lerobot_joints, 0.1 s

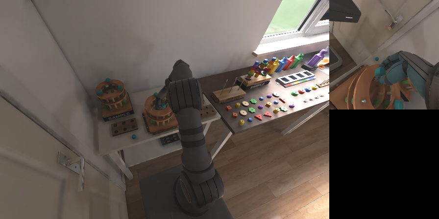R joints -2 36 -25 83 46 89 -133, 476 -27 199, -1 1 -100, -17 98 1, 20, tips 12 21 104, 20 55 105, 6 54 105. Torso joints 575. Base. Camera 12 132 743, 61 -22 -76, -34 -94 0
{"j1.pos": -1.8, "j2.pos": 36.3, "j3.pos": -25.4, "j4.pos": 82.6, "j5.pos": 45.6, "j6.pos": 89.4, "j7.pos": -132.9, "grip.pos": 25, "thumb_x.pos": 12.3, "thumb_y.pos": 21.4, "thumb_z.pos": 104.5, "index_x.pos": 20.1, "index_y.pos": 55.0, "index_z.pos": 105.1, "middle_x.pos": 5.7, "middle_y.pos": 54.0, "middle_z.pos": 105.2, "t1.pos": 574.8, "forward.pos": 0.0, "left.pos": 0.0, "turn_left.pos": 0.0}

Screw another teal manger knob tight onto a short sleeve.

{"j1.pos": 5.3, "j2.pos": 43.8, "j3.pos": -25.5, "j4.pos": 69.7, "j5.pos": 46.0, "j6.pos": 96.1, "j7.pos": -133.9, "grip.pos": 7, "thumb_x.pos": 12.4, "thumb_y.pos": 31.4, "thumb_z.pos": 102.4, "index_x.pos": 19.0, "index_y.pos": 51.3, "index_z.pos": 104.2, "middle_x.pos": 5.4, "middle_y.pos": 47.8, "middle_z.pos": 103.0, "t1.pos": 574.8, "forward.pos": 0.1, "left.pos": 0.0, "turn_left.pos": 0.0}
